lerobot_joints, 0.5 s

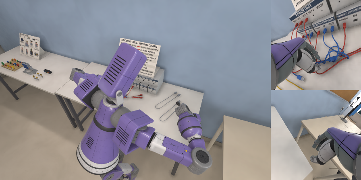R joints 82 71 -68 127 41 -88 94, 467 -307 192, 7 6 -100, 78 -62 2, 25, tips 15 27 124, 24 67 125, 7 66 125, -10 41 66. L joints 41 84 -57 129 22 -80 116, 346 402 64, 2 2 -100, -58 -82 -3, 14, tips 15 -32 124, 24 -62 125, 6 -61 125, -10 -40 66. Torso joints 469. Base. Camera -219 -502 1113, 48 54 -69, 72 -69 -3
{"right_j1.pos": 82.1, "right_j2.pos": 71.3, "right_j3.pos": -67.8, "right_j4.pos": 126.6, "right_j5.pos": 41.0, "right_j6.pos": -87.6, "right_j7.pos": 94.2, "right_grip.pos": 26, "right_thumb_x.pos": 14.9, "right_thumb_y.pos": 26.6, "right_thumb_z.pos": 124.2, "right_index_x.pos": 23.5, "right_index_y.pos": 66.8, "right_index_z.pos": 125.5, "right_middle_x.pos": 6.6, "right_middle_y.pos": 66.4, "right_middle_z.pos": 125.0, "right_ring_x.pos": -9.9, "right_ring_y.pos": 40.5, "right_ring_z.pos": 65.8, "left_j1.pos": 40.8, "left_j2.pos": 84.0, "left_j3.pos": -57.2, "left_j4.pos": 129.1, "left_j5.pos": 21.8, "left_j6.pos": -79.8, "left_j7.pos": 116.3, "left_grip.pos": 15, "left_thumb_x.pos": 14.9, "left_thumb_y.pos": -32.2, "left_thumb_z.pos": 124.1, "left_index_x.pos": 23.6, "left_index_y.pos": -61.7, "left_index_z.pos": 124.8, "left_middle_x.pos": 6.3, "left_middle_y.pos": -61.4, "left_middle_z.pos": 125.1, "left_ring_x.pos": -9.8, "left_ring_y.pos": -40.2, "left_ring_z.pos": 65.9, "t1.pos": 468.5, "forward.pos": 0.0, "left.pos": 0.0, "turn_left.pos": 0.0}

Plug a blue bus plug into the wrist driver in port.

{"right_j1.pos": 82.1, "right_j2.pos": 71.3, "right_j3.pos": -67.8, "right_j4.pos": 126.6, "right_j5.pos": 41.0, "right_j6.pos": -87.6, "right_j7.pos": 94.2, "right_grip.pos": 27, "right_thumb_x.pos": 15.1, "right_thumb_y.pos": 26.1, "right_thumb_z.pos": 124.2, "right_index_x.pos": 23.6, "right_index_y.pos": 66.3, "right_index_z.pos": 125.5, "right_middle_x.pos": 6.6, "right_middle_y.pos": 66.4, "right_middle_z.pos": 125.0, "right_ring_x.pos": -9.9, "right_ring_y.pos": 40.5, "right_ring_z.pos": 65.8, "left_j1.pos": 39.8, "left_j2.pos": 83.1, "left_j3.pos": -57.9, "left_j4.pos": 128.1, "left_j5.pos": 20.2, "left_j6.pos": -79.1, "left_j7.pos": 117.0, "left_grip.pos": 15, "left_thumb_x.pos": 14.5, "left_thumb_y.pos": -31.7, "left_thumb_z.pos": 124.3, "left_index_x.pos": 23.9, "left_index_y.pos": -62.2, "left_index_z.pos": 124.8, "left_middle_x.pos": 6.3, "left_middle_y.pos": -61.8, "left_middle_z.pos": 125.1, "left_ring_x.pos": -9.8, "left_ring_y.pos": -39.8, "left_ring_z.pos": 65.9, "t1.pos": 468.5, "forward.pos": 0.0, "left.pos": 0.0, "turn_left.pos": 0.0}
